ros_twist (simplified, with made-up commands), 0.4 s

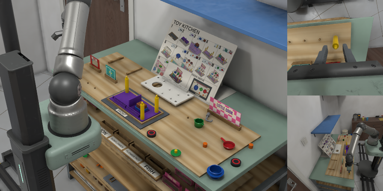R 365 512 100, 0 0 -100, 0 100 0, 40. Base. Camera -540 -1154 1094, 53 65 -55, 77 -64 0

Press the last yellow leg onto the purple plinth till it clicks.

twist: {linear: {x: -0.003, y: 0.002, z: -0.085}, angular: {x: 0.00, y: 0.00, z: 0.00}}
gripper: {position: 0.040}
cmd_vel: {linear: {x: 0.000, y: 0.000}, angular: {z: 0.000}}
